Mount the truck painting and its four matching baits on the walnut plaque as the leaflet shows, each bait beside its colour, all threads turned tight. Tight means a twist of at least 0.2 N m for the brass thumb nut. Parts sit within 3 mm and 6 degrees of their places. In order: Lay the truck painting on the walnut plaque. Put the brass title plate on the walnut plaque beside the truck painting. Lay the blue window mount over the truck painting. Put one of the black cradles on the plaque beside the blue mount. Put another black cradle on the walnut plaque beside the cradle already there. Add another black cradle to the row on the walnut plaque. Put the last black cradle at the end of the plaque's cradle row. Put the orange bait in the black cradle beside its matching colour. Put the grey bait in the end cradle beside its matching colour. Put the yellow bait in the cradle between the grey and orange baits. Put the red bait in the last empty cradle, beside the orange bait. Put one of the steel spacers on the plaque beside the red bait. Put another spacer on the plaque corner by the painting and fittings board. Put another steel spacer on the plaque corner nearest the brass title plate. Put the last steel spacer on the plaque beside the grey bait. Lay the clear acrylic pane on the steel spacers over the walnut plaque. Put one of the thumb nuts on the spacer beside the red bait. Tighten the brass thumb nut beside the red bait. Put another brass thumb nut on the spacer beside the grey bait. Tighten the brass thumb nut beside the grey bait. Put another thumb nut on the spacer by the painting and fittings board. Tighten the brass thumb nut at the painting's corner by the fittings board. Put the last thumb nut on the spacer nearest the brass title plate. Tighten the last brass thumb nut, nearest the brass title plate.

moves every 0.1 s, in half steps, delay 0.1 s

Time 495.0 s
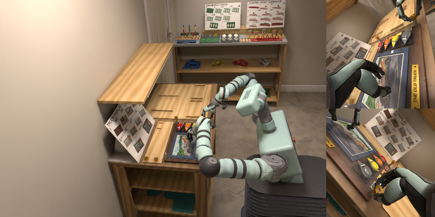C532 R544758618500600500402500518015t508525604i521550604m504554605e619718667 L516758562500600500562500421030t513482605i520439605m505439605e527720469

R500498500501492498500t515525490i496489496
R500498500501490498500
hold
Lt500501500
R500498500
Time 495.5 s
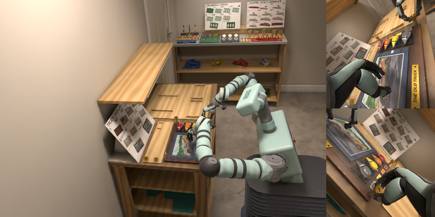C532 R544758618500600500401500516015t509525604i520552605m504554605e620718667 L516758562500600500562500421030t513482605i520439605m505439605e527720469

R500498500500498500500t512521493i498489496m500489496
R500498500500490500500t504508498i499495499m500496499
R500498500501478498500t499500500i501500500m500501500 Lm501499501
R500498500501460498500t499499500i500501500m500502500
R500500500500442500500t499499500i500501500m500503500
